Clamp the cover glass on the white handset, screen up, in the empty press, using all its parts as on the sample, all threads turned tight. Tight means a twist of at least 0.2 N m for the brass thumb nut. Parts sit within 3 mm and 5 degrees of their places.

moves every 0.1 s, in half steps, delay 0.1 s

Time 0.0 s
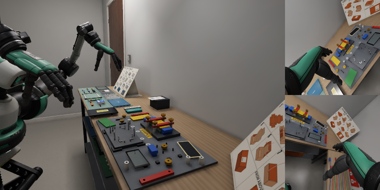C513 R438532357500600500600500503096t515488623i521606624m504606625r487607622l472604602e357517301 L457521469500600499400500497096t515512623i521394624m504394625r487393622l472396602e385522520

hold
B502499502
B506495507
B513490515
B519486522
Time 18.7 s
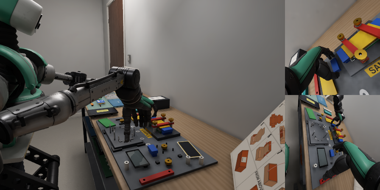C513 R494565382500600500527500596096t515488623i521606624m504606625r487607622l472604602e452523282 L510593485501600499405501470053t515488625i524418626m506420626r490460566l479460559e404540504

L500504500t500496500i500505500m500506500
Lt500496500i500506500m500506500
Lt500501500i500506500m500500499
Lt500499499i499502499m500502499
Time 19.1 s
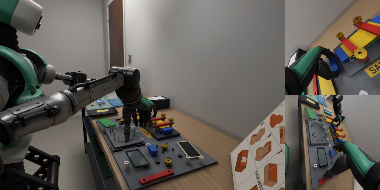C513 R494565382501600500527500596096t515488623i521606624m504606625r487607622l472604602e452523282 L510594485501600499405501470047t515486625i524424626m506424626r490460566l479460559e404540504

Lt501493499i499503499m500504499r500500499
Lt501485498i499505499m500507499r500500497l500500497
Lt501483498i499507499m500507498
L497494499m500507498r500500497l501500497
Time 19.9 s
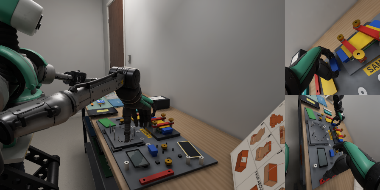C513 R494565382500600500527500596096t515488623i521606624m504606625r487607622l472604602e452523282 L505586481501600499405501469045t515485624i524425625m507425625r490460560l479460554e401538506

L422480439500494500500r500499497l500500498
L419488436500494500500e467498515
L419492434501492502500i499507499l500499498e475496512
L419494434499492503500r499499498e480498509
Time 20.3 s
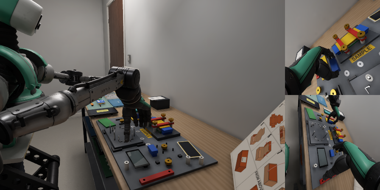C513 R494565382500600500527500596096t515488623i521606624m504606625r487607622l472604602e452523282 L490583470502600500406502465045t515485624i524425625m507425625r490459558l479460553e394538510

L419496434499494503500
L421498437500494500500
L435510448500494500500r500498499
L452522461
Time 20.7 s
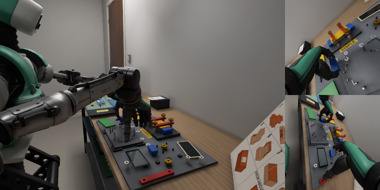C513 R494565382500600500527500596096t515488623i521606624m504606625r487607622l472604602e452523282 L474582457502600500408502461045t515485624i524425625m507425625r490458556l478459551e391540510

L473518478499498503500
hold
hold
hold
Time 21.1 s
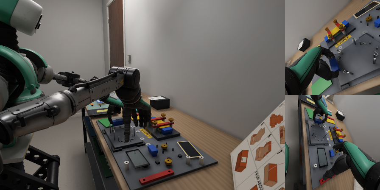C513 R494565382500600500527500596096t515488623i521606624m504606625r487607622l472604602e452523282 L469585453501600499409501459045t515485624i524425625m507425625r490457556l478459551e391541510

hold
L500502500
L499506498502500499500
L499510498
L499510498
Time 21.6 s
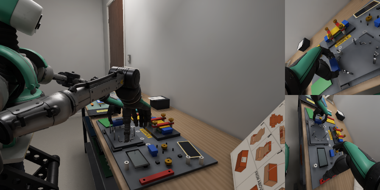C513 R494565382501600500527500596096t515488623i521606624m504606625r487607622l472604602e452523282 L469586453502600500409502459045t515485624i524425625m507425625r490457556l478459551e391542510

L500510500
L498510501
L498510501
L500510500t501488498i499505499m499506498
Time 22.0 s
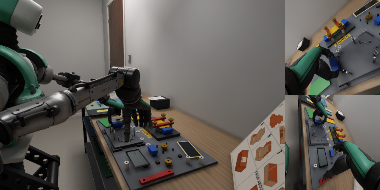C513 R494565382501600500527500596096t515488623i521606624m504606625r487607622l472604602e452523282 L469589453502600500409502459045t515485624i524425625m507425625r490457556l478459551e391542510

L500508500t500496500i500502500m500502500
L500504500t500501500i500499500m500499500
Lt500501500i500499500
Lt500502500i500498500m500498500
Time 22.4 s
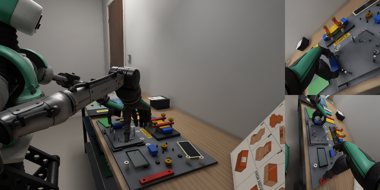C513 R494565382501600500527500596096t515488623i521606624m504606625r487607622l472604602e452523282 L469590453502600500409501459048t515487624i524424626m506424625r490457556l478459551e391543509

Lt500502500i500498500m500498500
Lt500504500i500494500m500494500r500501501l500501501
Lt500502500i500495500r500501502l501502503
Lt501500500r500502506l500502505
L498492504500498500500t500501500i500497500m500497500r500501504
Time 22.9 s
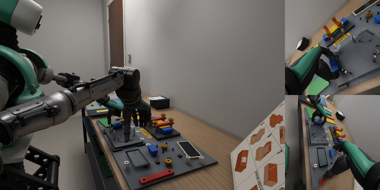C513 R494565382501600500527500596096t515488623i521606624m504606625r487607622l472604602e452523282 L469590453502600500409501459057t515490624i524418626m506418625r490458559l479461554e391543509

L487468514r500501506l500500502e488478512
L474452534500494500500m500498500r500501505l501500502
L452468561498488501500t500501500
L436494581498484501500
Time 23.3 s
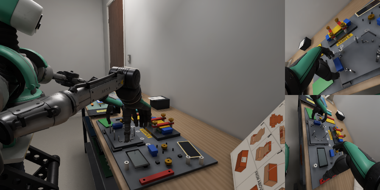C513 R494565382500600500527500596096t515488623i521606624m504606625r487607622l472604602e452523282 L466583458502600500410502456060t515491624i524416626m507416625r490460565l479461557e383538513

L431514589498482501500r500500501l500500502
L438526580498484501500
L455544559499488503500
L472550535501492502500
